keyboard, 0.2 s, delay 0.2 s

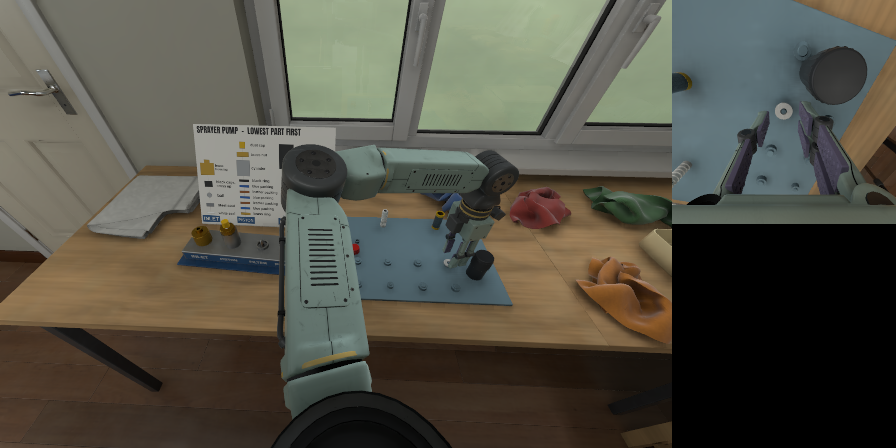R 306 533 443, 0 100 0, 23 0 -97, 38. Base. Camera 1319, 0 69 72, 100 0 0

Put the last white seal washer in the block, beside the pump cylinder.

> f12
